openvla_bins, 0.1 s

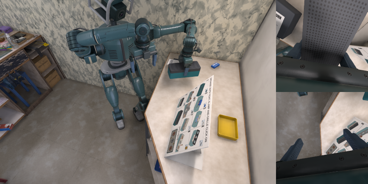R 30 -133 786, 6 67 74, 91 -33 23, 110. L 313 -152 1028, 6 67 74, 8 74 -67, 80. Base. Camera 830, -6 -67 -74

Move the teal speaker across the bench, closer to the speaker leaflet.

128 128 128 128 128 128 255 126 130 129 129 129 132 162 128 128 128
